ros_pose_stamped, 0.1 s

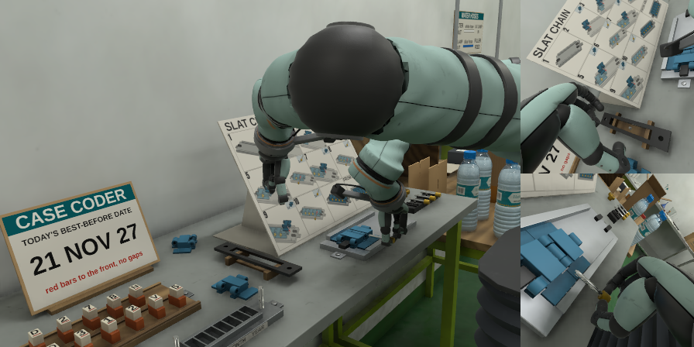R 353 52 21, -1 -1 -100, 0 -100 1, 3, tips 15 26 90, 16 46 92, 5 38 53. L 464 269 152, 0 0 -100, -82 57 0, 33, tips 12 -8 92, 12 -70 92, 5 -37 62. Base. Camera -29 846 395, 65 -71 -25, -74 -67 -5
right_pose: {position: {x: 0.3530, y: 0.0515, z: 0.0212}, orientation: {x: 1.000, y: 0.001, z: -0.004, w: 0.006}}
right_gripper: {position: 0.0030}
right_thumb: {thumb_x: 0.0147, thumb_y: 0.0261, thumb_z: 0.0904}
right_index: {index_x: 0.0158, index_y: 0.0458, index_z: 0.0916}
right_middle: {middle_x: 0.0053, middle_y: 0.0377, middle_z: 0.0526}
left_pose: {position: {x: 0.4641, y: 0.2689, z: 0.1524}, orientation: {x: 0.463, y: -0.886, z: 0.002, w: 0.001}}
left_gripper: {position: 0.0334}
left_thumb: {thumb_x: 0.0124, thumb_y: -0.0076, thumb_z: 0.0923}
left_index: {index_x: 0.0125, index_y: -0.0705, index_z: 0.0922}
left_middle: {middle_x: 0.0052, middle_y: -0.0366, middle_z: 0.0622}
base: {forward: 0.0000, left: 0.0000, turn_left: 0.000}

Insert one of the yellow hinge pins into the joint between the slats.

right_pose: {position: {x: 0.3536, y: 0.0512, z: 0.0172}, orientation: {x: 1.000, y: 0.001, z: 0.001, w: 0.003}}
right_gripper: {position: 0.0000}
right_thumb: {thumb_x: 0.0148, thumb_y: 0.0318, thumb_z: 0.0881}
right_index: {index_x: 0.0167, index_y: 0.0405, index_z: 0.0889}
right_middle: {middle_x: 0.0053, middle_y: 0.0377, middle_z: 0.0525}
left_pose: {position: {x: 0.4644, y: 0.2679, z: 0.1525}, orientation: {x: 0.463, y: -0.886, z: 0.002, w: 0.001}}
left_gripper: {position: 0.0336}
left_thumb: {thumb_x: 0.0121, thumb_y: -0.0070, thumb_z: 0.0928}
left_index: {index_x: 0.0123, index_y: -0.0706, index_z: 0.0922}
left_middle: {middle_x: 0.0052, middle_y: -0.0367, middle_z: 0.0616}
base: {forward: 0.0000, left: 0.0001, turn_left: 0.000}
